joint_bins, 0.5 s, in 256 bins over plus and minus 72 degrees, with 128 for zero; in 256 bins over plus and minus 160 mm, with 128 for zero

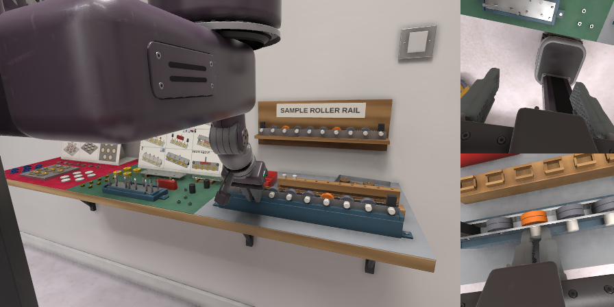R joints -23 38 78 74 19 -48 5, 396 -109 60, 62 -1 -79, -1 -100 0, 11. L joints 13 7 22 125 0 26 -14, 332 254 310, 0 0 -100, 0 -100 0, 94. Torso joints 860. Base. Camera -197 -317 326, 88 40 -24, 41 -91 -4

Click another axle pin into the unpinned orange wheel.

128 128 128 128 127 128 128 0 128 128 128 128 128 128 128 255 128 128 128 128
